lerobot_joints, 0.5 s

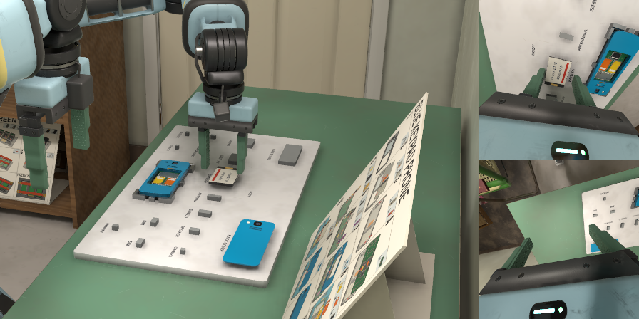R joints 150 48 -89 123 -63 98 -103, 387 -191 1018, 0 0 -100, 0 100 0, 110. L joints 131 41 -101 108 -85 83 -24, 499 184 849, 0 0 -100, -100 -1 0, 53. Torso joints 326. Base. Camera 832 -1027 1468, -22 87 -44, 97 25 1
{"right_j1.pos": 150.2, "right_j2.pos": 48.2, "right_j3.pos": -89.1, "right_j4.pos": 123.2, "right_j5.pos": -62.6, "right_j6.pos": 97.6, "right_j7.pos": -103.0, "right_grip.pos": 100, "left_j1.pos": 130.8, "left_j2.pos": 41.3, "left_j3.pos": -100.9, "left_j4.pos": 107.5, "left_j5.pos": -85.5, "left_j6.pos": 82.9, "left_j7.pos": -24.3, "left_grip.pos": 49, "t1.pos": 325.8, "forward.pos": 0.0, "left.pos": 0.0, "turn_left.pos": 0.0}

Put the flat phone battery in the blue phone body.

{"right_j1.pos": 150.2, "right_j2.pos": 48.2, "right_j3.pos": -89.1, "right_j4.pos": 123.2, "right_j5.pos": -62.5, "right_j6.pos": 97.6, "right_j7.pos": -103.0, "right_grip.pos": 100, "left_j1.pos": 130.1, "left_j2.pos": 41.2, "left_j3.pos": -101.2, "left_j4.pos": 106.8, "left_j5.pos": -86.4, "left_j6.pos": 82.3, "left_j7.pos": -24.8, "left_grip.pos": 49, "t1.pos": 325.8, "forward.pos": 0.0, "left.pos": 0.0, "turn_left.pos": 0.0}
